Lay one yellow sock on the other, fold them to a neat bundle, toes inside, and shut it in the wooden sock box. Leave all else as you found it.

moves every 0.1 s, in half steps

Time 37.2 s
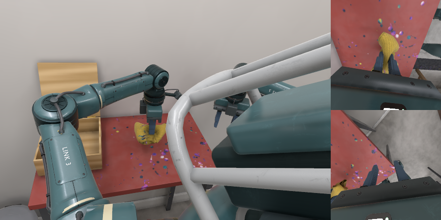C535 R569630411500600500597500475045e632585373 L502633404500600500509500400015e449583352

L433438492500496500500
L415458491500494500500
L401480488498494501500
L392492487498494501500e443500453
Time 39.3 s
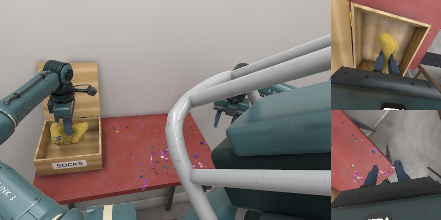C535 R569630411500600500597500475045e632585373 L435636397500600500522500402015e419587323

L498564501e496514495
L500564500e497516497
L500558500e497520499
L500546500
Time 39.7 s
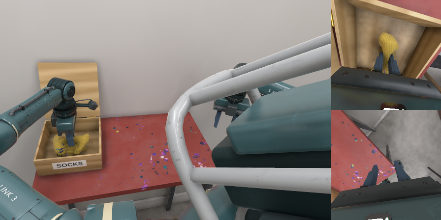C535 R569630411500600500597500475045e632585373 L435650397500600500522500402015e418591323

L500532500500498500500
L500516500
hold
hold
hold
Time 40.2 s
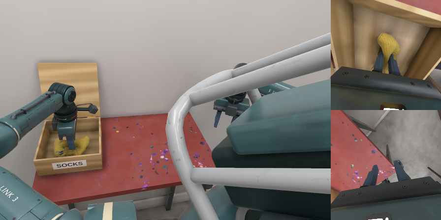C535 R569630411500600500597500475045e632585373 L435653397500600500522500403015e418593323

L499504498500500500540
L499504498500500500540
L500504500500500500540
L500504500500500500540
